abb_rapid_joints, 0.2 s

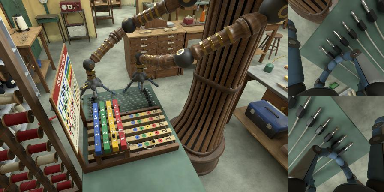R joints 61 65 -106 60 78 -62 121, 689 -555 1, 3 6 -100, -44 -90 -7, 0, tips 0 -9 163, 142 0 161, 0 10 163, -143 0 160. L joints -38 55 -86 53 58 -76 -21, 361 -396 0, 3 6 -100, 44 89 7, 0, tips 0 9 163, 146 0 157, 0 -10 162, -143 0 160. Torso joints 501. Base. Camera 1078 470 853, -51 -58 -63, -75 66 -1
T_ROB_R: MoveAbsJ [61.2,64.5,-106.2,60.4,77.6,-62.1,120.8], vmax, fine, tool0;
T_ROB_R: g_MoveTo 0.0;
T_ROB_R: Set_thumb [0.0,-9.0,163.4];
T_ROB_R: Set_index [142.3,0.0,160.9];
T_ROB_R: Set_middle [0.2,9.6,162.9];
T_ROB_R: Set_ring [-142.8,-0.1,160.5];
T_ROB_L: MoveAbsJ [-38.0,55.5,-86.4,53.4,57.6,-76.3,-20.8], vmax, fine, tool0;
T_ROB_L: g_MoveTo 0.0;
T_ROB_L: Set_thumb [0.0,8.9,163.0];
T_ROB_L: Set_index [146.2,0.0,157.4];
T_ROB_L: Set_middle [-0.3,-9.8,162.2];
T_ROB_L: Set_ring [-143.4,0.0,160.0];
Set_torso [501.2];
Set_base [0.0,0.0,0.0];

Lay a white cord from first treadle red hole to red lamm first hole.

T_ROB_R: Set_thumb [0.0,-4.2,163.4];
T_ROB_R: Set_index [146.4,0.0,157.0];
T_ROB_R: Set_middle [0.2,4.2,164.4];
T_ROB_R: Set_ring [-146.3,-0.1,157.3];
T_ROB_L: MoveAbsJ [-38.0,55.5,-86.4,53.4,57.6,-76.4,-20.7], vmax, fine, tool0;
T_ROB_L: g_MoveTo 0.1;
T_ROB_L: Set_thumb [0.0,4.0,163.1];
T_ROB_L: Set_index [145.4,0.0,157.8];
T_ROB_L: Set_middle [-0.3,-5.5,163.2];
T_ROB_L: Set_ring [-146.5,0.0,157.1];
